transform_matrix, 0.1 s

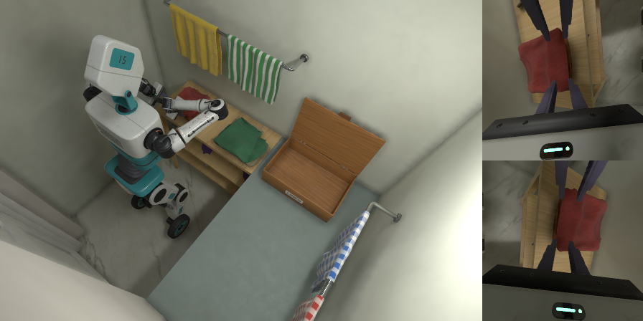R 398 -3 922, 51 16 -85, 86 0 51, 30. L 400 120 922, 50 -19 -84, -86 0 -51, 30. Base. Camera -361 -921 2303, 43 27 -86, 60 -80 5
right matrix: -0.079 0.858 0.508 0.398 0.987 -0.004 0.159 -0.003 0.138 0.514 -0.846 0.922; gripper: 0.030
left matrix: -0.100 -0.858 0.504 0.400 -0.981 0.000 -0.193 0.120 0.166 -0.514 -0.842 0.922; gripper: 0.030
base: 0.000 0.000 0.000

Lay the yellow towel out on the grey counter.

right matrix: -0.072 0.882 0.466 0.397 0.987 -0.006 0.162 -0.004 0.145 0.471 -0.870 0.939
left matrix: -0.092 -0.882 0.462 0.397 -0.982 0.002 -0.190 0.118 0.167 -0.471 -0.866 0.939
